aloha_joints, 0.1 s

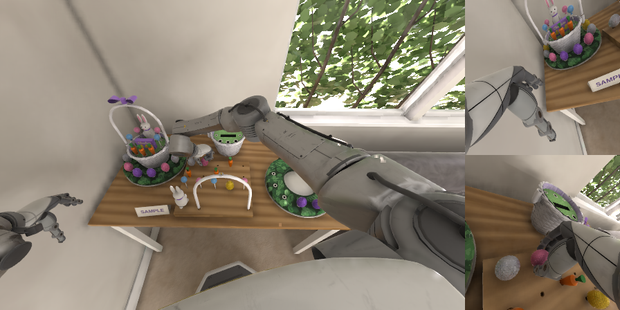R joints 81 12 -99 53 -116 82 -55, 679 -34 67, 0 0 -100, 50 -87 0, 32, tips 14 26 134, 26 74 136, 7 74 135, -11 44 68. L joints -12 58 0 134 37 -72 35, 465 442 184, 0 0 -100, -100 0 0, 104, tips 9 10 133, 25 -112 135, 6 -113 135, -11 -113 131. Torso joints 786. Base. Head -17 49. Camera 130 -20 722, 63 -20 -75, -29 -96 0
[-0.203, 1.008, -0.005, 2.346, 0.652, -1.255, 0.615, 1.00, 0.009, 0.010, 0.133, 0.025, -0.112, 0.135, 0.006, -0.113, 0.135, -0.011, -0.113, 0.131, 1.407, 0.218, -1.729, 0.918, -2.024, 1.437, -0.951, 0.31, 0.014, 0.026, 0.134, 0.026, 0.074, 0.136, 0.007, 0.074, 0.135, -0.011, 0.044, 0.068, 0.786, 0.000, 0.000, 0.000, -0.298, 0.851]

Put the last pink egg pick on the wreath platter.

[-0.203, 1.008, -0.005, 2.346, 0.652, -1.255, 0.615, 1.00, 0.009, 0.010, 0.133, 0.025, -0.112, 0.135, 0.006, -0.113, 0.135, -0.011, -0.113, 0.131, 1.408, 0.220, -1.729, 0.921, -2.024, 1.438, -0.950, 0.17, 0.014, 0.030, 0.134, 0.025, 0.071, 0.135, 0.007, 0.074, 0.135, -0.011, 0.044, 0.066, 0.786, 0.000, 0.000, 0.000, -0.296, 0.851]
